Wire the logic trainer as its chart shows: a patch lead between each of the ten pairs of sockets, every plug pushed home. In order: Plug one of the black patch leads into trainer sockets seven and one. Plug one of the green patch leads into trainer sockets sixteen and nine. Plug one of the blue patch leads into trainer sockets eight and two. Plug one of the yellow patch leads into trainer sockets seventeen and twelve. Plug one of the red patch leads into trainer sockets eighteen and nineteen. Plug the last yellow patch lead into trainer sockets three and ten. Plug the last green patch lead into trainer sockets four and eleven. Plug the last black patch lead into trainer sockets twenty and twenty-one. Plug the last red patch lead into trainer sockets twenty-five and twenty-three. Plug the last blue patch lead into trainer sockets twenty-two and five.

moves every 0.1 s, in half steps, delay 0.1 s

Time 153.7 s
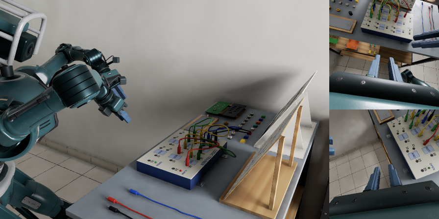C521 R464610511541581542571500430022e449547415 L457601544556574463444501417023e381567624

R502504435485528519500 L532488415502536501500
R504504435484526521500 L532500415502536501500
R504506435486526521500 L532512415500536500500
R502506435488526522500 L532520417500536500500e577506450
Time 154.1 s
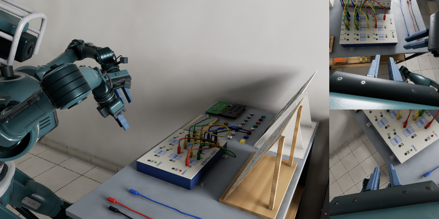C521 R464611496535590524555500417022e446546409 L464599525543575450423500436023e399562615

R502506435488526522500 L531528419502534501500e574512447
R502506435488528524500 L531536419502534501500e575524441
R502508435490528524500 L529544427502536501500e568536443
R504508435492526523500 L524546438500536500500e560542445
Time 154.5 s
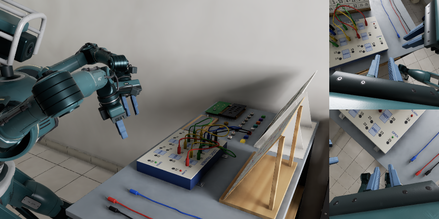C521 R465612481523597509537500407022e444548402 L471604507527576441409500459023e417565603

R503510433494526523500 L516546453500534500500
R502512435496526524500 L510540470502532501500
R502514435495526526500e484522467 L505524487500520500500
R502516435495528526500e483522469
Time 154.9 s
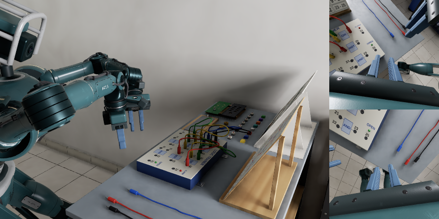C521 R465614467506600502517501402022e441554394 L475614496510577436401499485023e427575592

R502518435498528524500e482528464
R502522435500526525500e482532464 L500498500
R502524435500526525500e482532466
R504526437502526523500
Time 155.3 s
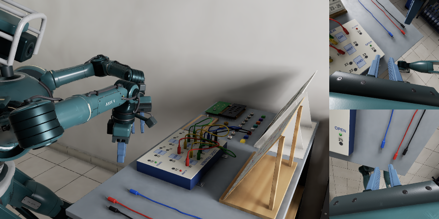C521 R466618452486599501496501400022e437560386 L475615496508576436401500487023e428576592

R503528441504526524500
R502530443504526524500e486544474
R501530447504526524500e489544479
R502532453506526524500e485534479
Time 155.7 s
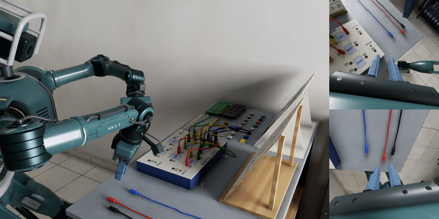C521 R467624439469595508476501403022e433568379 L475615496508576436401500487023e428576592

R502532459509526523500
R502532468509528523500
R502530476511528521500
R502526486511524520500e496526493
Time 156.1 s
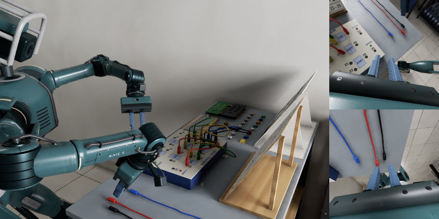C521 R467631430455587522456500410022e430575376 L475615496508576436401500487023e428576592

R500516494505514512500
hold
hold
R489510510508500510500
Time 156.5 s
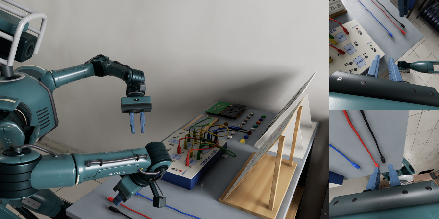C521 R467635428450581532446500416022e429579375 L475615496508576436401500487023e428576592

R479524517517498523500
R477536519518498527500
R477542517516498527500e525526515
R485542511512498518500e520530511
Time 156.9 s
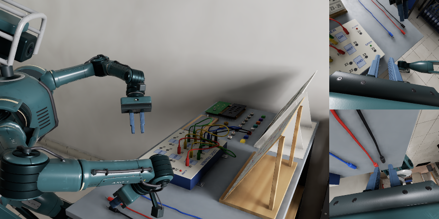C521 R464640431439570538447500415022e433581376 L475615496508576436401500487023e428576592

R492536506506500508500e513520507
R497520503e505506503
hold
R500506500500500500500
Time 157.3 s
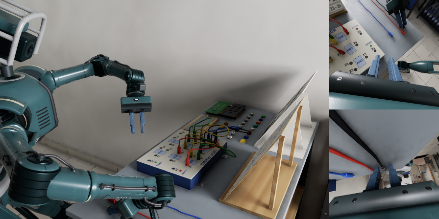C521 R462646432433562542447500415023e436585378 L475615496508576436401500487023e428576592

hold
hold
R500506500498500499477
hold
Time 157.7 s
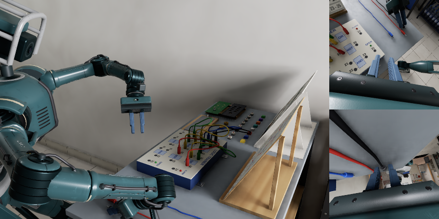C521 R462646432433561542447500415023e436585378 L475615496508576436401500487023e428576592

hold
hold
R499502502
R499480502499502496500
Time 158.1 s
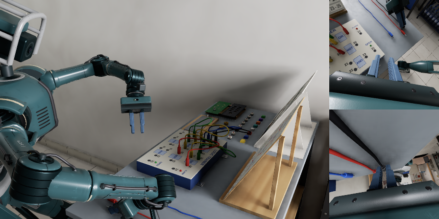C521 R462646432432561541447499415011e436585379 L475615496508576436401500487023e428576592

R499454502496502491500
R500438500492500483500
R500434500485500478500
R500432500482500473500
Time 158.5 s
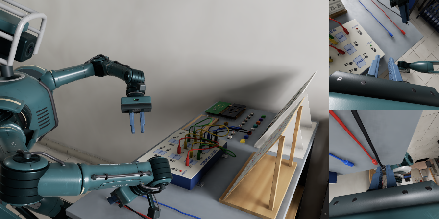C521 R462636433439569539447501415011e432583376 L475615496508576436401500487023e428576592

R500432500481500470500
R500434500481500470500
R499434502481500470500
R498432501481500470500e486476496
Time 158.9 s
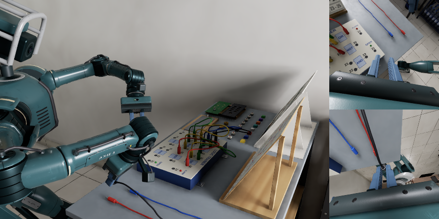C521 R462621433457586527447500415011e426579372 L475615496508576436401500487023e428576592

R500432500481500470500
R500438500481500470500
R502444499481500470500
R515446489481500470500
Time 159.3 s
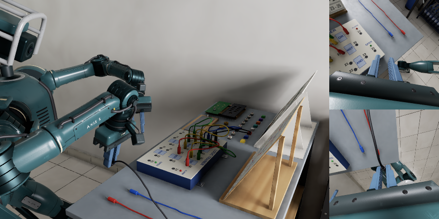C521 R461607432479597513447500415011e423574372 L475615496508576436401500487023e428576592

R530450479479498470500
R550460465479496470500
R567470455481496468500
R576478447481494468500
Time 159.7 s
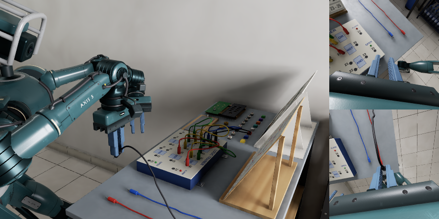C521 R470597427503600498449500414011e424570373 L475615496508576436401500487023e428576592

R579480444481492468500
R579480444481492468500e496498499
R577478443481492468500e493500496
R579470442483490469500e495500497
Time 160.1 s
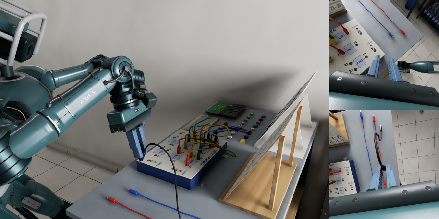C521 R487592415527595486453500411011e424570373 L475615496508576436401500487023e428576592

R580468440486490474500
R575472443490490481500
R567472447495490488500
R552456458498490493500
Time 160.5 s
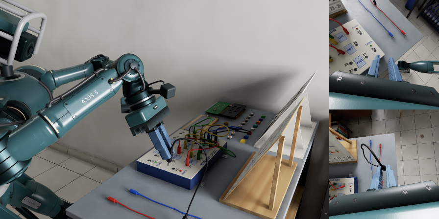C521 R504586402544588481460500408011e424569373 L475615496508576436401500487023e428576592

R537438468501490498500
R522436481500490500500
R509446490500490500500
R502448494501490498500e501476511
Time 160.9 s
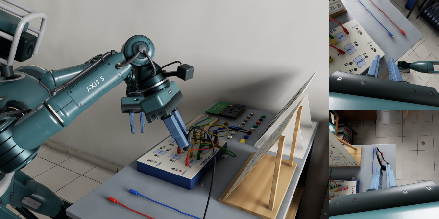C521 R511573396546587484467500405011e428565377 L475615496508576436401500487023e428576592

R499444498500490500500e500470515
R497432503498490499500e507462522
R496422509498490499500
R491432518500490500500
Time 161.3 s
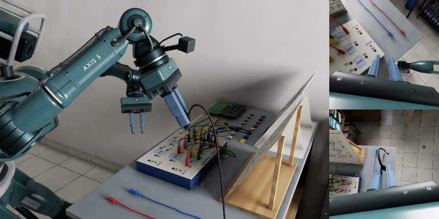C521 R511559396548587488475500403011e429558380 L475615496508576436401500487023e428576592

R489454526500490500500
R488478532500492500500
R485492542500492500500
R483500551500490500500
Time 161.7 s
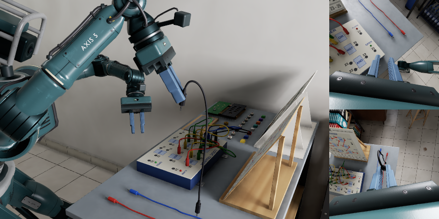C521 R508550402548587491482500402011e430552385 L475615496508576436401500487023e428576592

R481500559500490500500
R477500566500490500500e497492503
R474500576500490500500e498486508
R472500584502490501500
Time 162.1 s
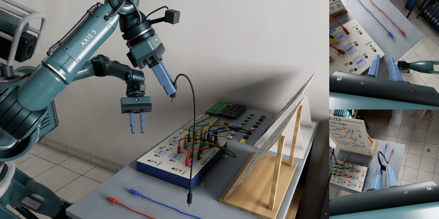C521 R503550416549587494489499401011e430552385 L475615496508576436401500487023e428576592

R469498589502490501500
R468498591500488500500
R468500591500488500500
R470500591502490501500e509476527
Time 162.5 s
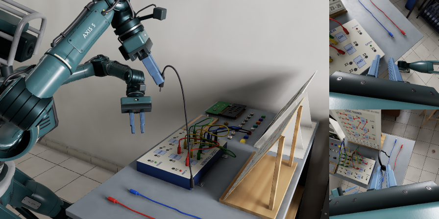C521 R496550436549587498498499400011e432549389 L475615496508576436401500487023e428576592

R470500593502490501500e508472531
R468498591500490500500e511474536
R471500589500490500500e512476540
R472500586500490500500e512476540
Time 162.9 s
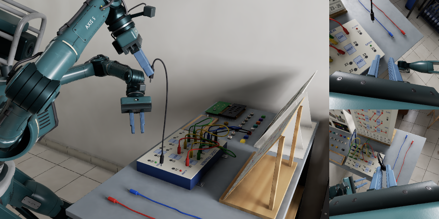C521 R489550456549587502505499400011e434543396 L475615496508576436401500487023e428576592

R473498580500490500500e510478540
R475500572502492501500e509480537
R479500565502494501500
R482502555
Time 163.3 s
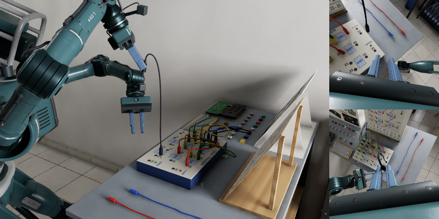C521 R484550473549587505511500401011e436538405 L475615496508576436401500487023e428576592

R484506547500496500500
R488518540
R490530532
R492536525
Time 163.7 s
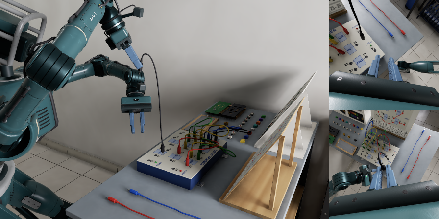C521 R480553483549587506513500401011e438536412 L475615496508576436401500487023e428576592

R496534515
R498528508
R499522502e499502496
R500514500
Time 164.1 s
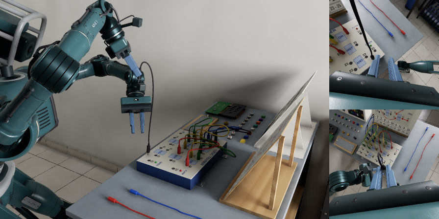C521 R479560486549587506513500401011e440537412 L475615496508576436401500487023e428576592

R500506500
R500504500
hold
hold
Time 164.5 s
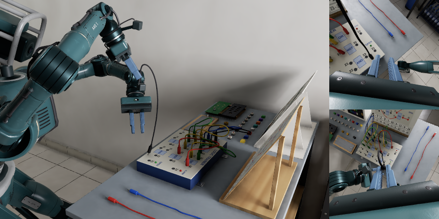C521 R479562486549587506513500401011e440537412 L475615496508576436401500487023e428576592

hold
hold
hold
L512514511504500499511
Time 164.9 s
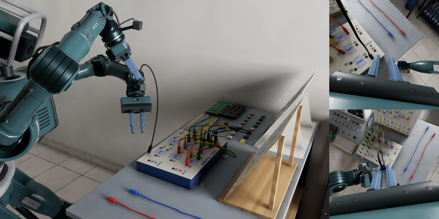C521 R479562486549587506513500401011e440537412 L475615496508576436401500487023e428576592

L526530521508500500500
L533544523508500502500
L537554518508500502500
L531554500508500500500e514516477
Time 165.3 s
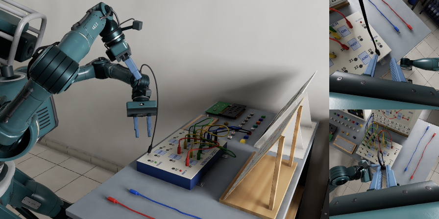C521 R479562486549587506513500401011e440537412 L481622500507579440401500487034e429578591

L521546483e518512470
L511532472e516508471
L508518471
L505506483
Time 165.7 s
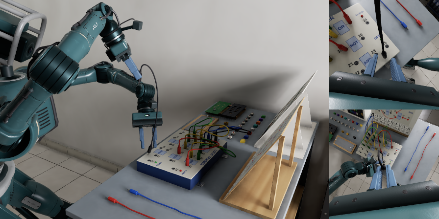C521 R479562486549587506513500401011e440537412 L485631496507581442401500487034e433582585

hold
hold
L498498499502500501467
hold
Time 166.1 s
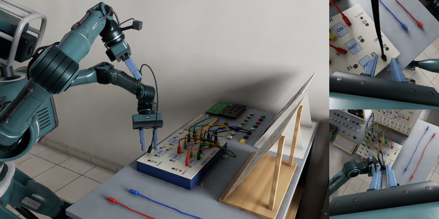C521 R479562486549587506513500401011e440537412 L486632494508581442401500487034e433582583

L500500500500500500500
hold
hold
hold
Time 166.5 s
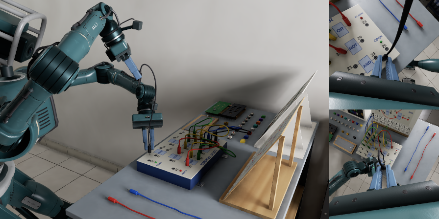C521 R479562486549587506513500401011e440537412 L486631494508581442401500487011e433582583

R502504501 L500500500
R510522501501502498500 L503492503
R523544500501504496500 L509484506498500499500
R533562500501506496500 L518480511494500498500
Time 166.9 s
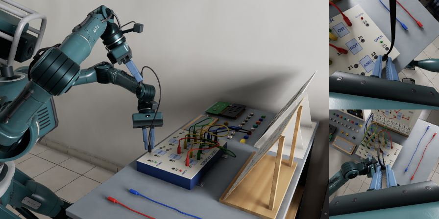C521 R481565486550587506512500401011e441538412 L486630495508581442401500487012e433582583

R537574499502508494500 L527482517492500500500
R541582500500508494500e519524497 L534486521490500499500
R541584500500508494500e518522501 L539490525488500499500
R539584500500508494500 L539494527488500497500
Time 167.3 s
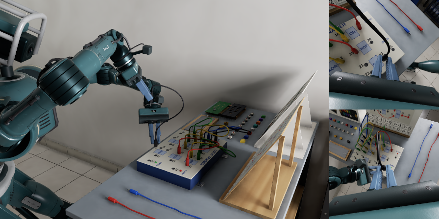C521 R489582486553585503506500400011e445544411 L492627499508577437401500487012e433584584

R537586499500510494500 L537500524488500497500
R537586499502510492500 L532504521490498499500
R535588499500508492500 L525508517492500500500
R533588498500508494500e523528514 L516510510496500499500
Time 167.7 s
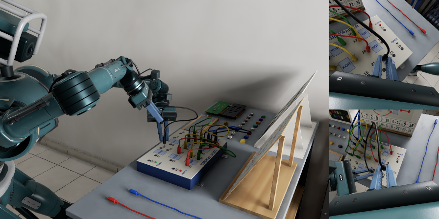C521 R498601486558582500499500400011e450551412 L500627504509571431401500487012e433589584

R529586499500508494500e522528518 L509510504
R523580500499506496500e521532516 L506506502
R518574501501504496500e519532515
R513558499501504496500
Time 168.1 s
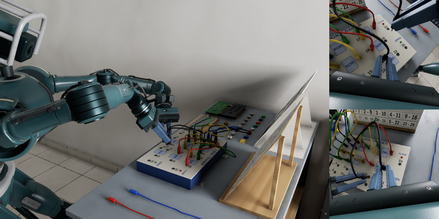C521 R504620486561579496494500400011e456558416 L502628505509571430401500487012e434591583

R506542500
R502524499
hold
hold
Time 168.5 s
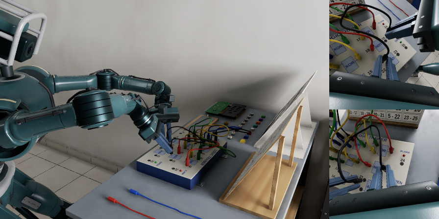C521 R505628486562578495493500400011e458562417 L502628505509571430401500487012e434591583

hold
R499504502 L499504502
R499510502 L501510502
R500514500 L502512501498500499500
R502516501 L500512500
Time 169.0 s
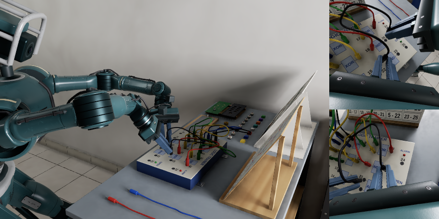C521 R505629486562578496493500400011e458563418 L502629505509571430401500487012e434591583

R500516500 L500514500
R500516500 L500516500
R500510500 L500510500
L500506500
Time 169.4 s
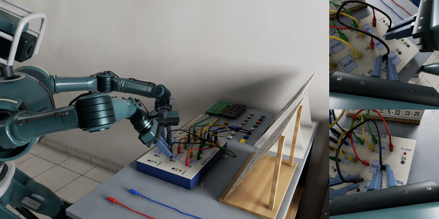C521 R505632486562578495492500400011e459565418 L502632505510570429401500487012e433593583

hold
hold
R500514500 L500514500
R500522500 L500522500
R502530501 L498528499e500504500
